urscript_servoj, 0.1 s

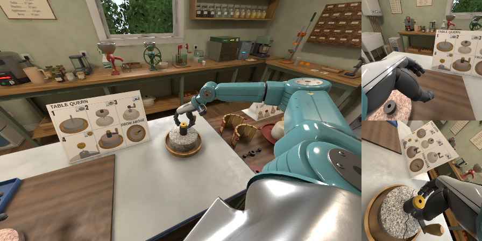R joints 107 82 -112 106 90 -44 -2, 472 -395 144, -1 -1 -100, 90 43 -1, 43, tips 15 18 124, 24 76 126, 7 76 125. L joints 76 73 -79 123 -128 41 -88, 504 221 196, 16 -62 -77, -97 -25 0, 57, tips 15 -11 125, 24 -83 126, 6 -84 125. Torso joints 347. Base. Head -42 38. Camera 119 -57 555, 59 -52 -62, -67 -75 0
servoj([1.8751, 1.4316, -1.9534, 1.8507, 1.5681, -0.7607, -0.0343]) # right
rq_move(141) # right
set_thumb([0.015, 0.018, 0.124]) # right
set_index([0.024, 0.076, 0.126]) # right
set_middle([0.007, 0.076, 0.125]) # right
servoj([1.3319, 1.2678, -1.3711, 2.1418, -2.2267, 0.7198, -1.5334]) # left
rq_move(103) # left
set_thumb([0.015, -0.011, 0.125]) # left
set_index([0.024, -0.083, 0.126]) # left
set_middle([0.006, -0.084, 0.125]) # left
set_torso([0.347])
set_base([0.000, 0.000, 0.0000])
set_head([-0.7288, 0.6691])

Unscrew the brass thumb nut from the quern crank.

servoj([1.8650, 1.4376, -1.9464, 1.9829, 1.1655, -0.8381, 0.6189]) # right
rq_move(142) # right
rq_move(102) # left
set_thumb([0.015, -0.010, 0.125]) # left
set_head([-0.7262, 0.6687])
